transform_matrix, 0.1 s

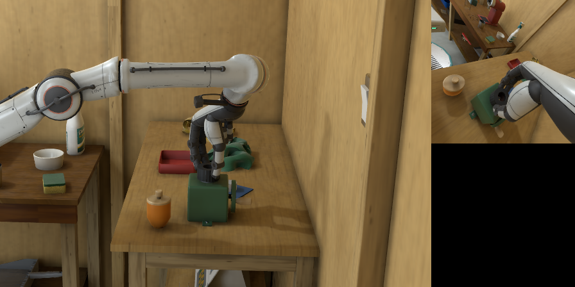R 713 25 131, 2 0 -100, -30 95 -1, 49, tips 22 30 177, 34 100 178, 9 102 178, -14 61 80, -31 60 72. Camera 398 -1622 726, 19 93 -30, 98 -19 3
matrix: -0.953 -0.302 0.016 0.713 -0.302 0.953 -0.002 0.025 -0.015 -0.007 -1.000 0.131; gripper: 0.049; thumb: 0.022 0.030 0.177; index: 0.034 0.100 0.178; middle: 0.009 0.102 0.178; ring: -0.014 0.061 0.080; little: -0.031 0.060 0.072

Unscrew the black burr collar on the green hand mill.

matrix: -0.941 -0.338 0.007 0.714 -0.338 0.941 0.001 0.025 -0.007 -0.002 -1.000 0.129; gripper: 0.036; thumb: 0.022 0.029 0.177; index: 0.034 0.101 0.178; middle: 0.009 0.103 0.178; ring: -0.014 0.061 0.079; little: -0.030 0.059 0.072
